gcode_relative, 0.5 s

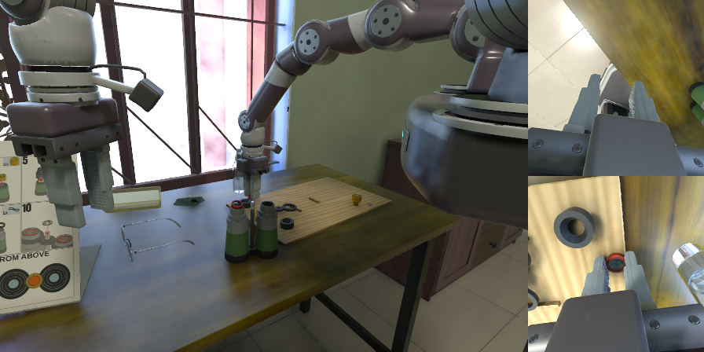R 563 -266 26, -1 0 -100, 93 -36 -1, 22. L 466 292 226, 0 0 -100, 25 -97 0, 36. Base. Camera 133 481 382, 44 -84 -33, -88 -47 3

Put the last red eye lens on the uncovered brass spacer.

T1 G91 G1 X-37.5 Y50.0 Z49.5 A0.0 B0.0 C0.0 S0.0
